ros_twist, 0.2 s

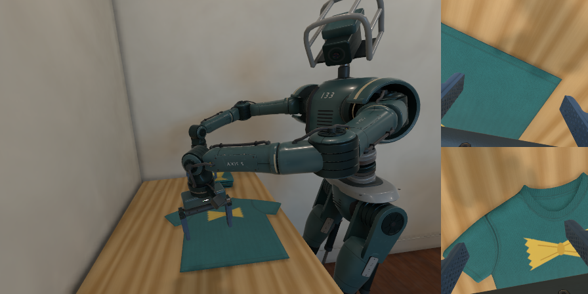R 568 -179 139, -1 -1 -100, -100 -2 1, 110. L 557 241 144, -6 -13 -99, 98 19 -8, 110. Base. Camera 552 817 510, -7 -97 -23, -99 9 -7

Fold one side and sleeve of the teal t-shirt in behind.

right_twist: {linear: {x: 0.000, y: 0.000, z: 0.000}, angular: {x: 0.00, y: 0.00, z: 0.00}}
right_gripper: {position: 0.110}
left_twist: {linear: {x: 0.052, y: -0.061, z: -0.009}, angular: {x: 0.32, y: -0.18, z: -0.46}}
left_gripper: {position: 0.110}
cmd_vel: {linear: {x: 0.000, y: 0.000}, angular: {z: 0.00}}
